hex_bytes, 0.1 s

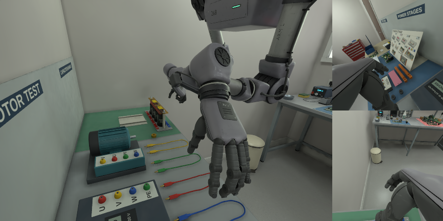R 72 330 992, -29 86 41, 94 34 -4, 62, tips 15 4 125, 24 81 126, 5 82 126, -11 41 66, -27 37 60. L 79 224 245, -19 98 -6, -26 1 96, 96, tips 15 12 123, 26 -105 124, 5 -106 125, -16 -106 122, -40 -102 103. Base. Camera 499, 1 39 92, 100 -2 0

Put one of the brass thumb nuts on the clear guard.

6EE7BB8137F177B89D7AB8028248048008008008007F1805800800800800800800800800800800800800000800800800800800800800800800800800800800800800800800800
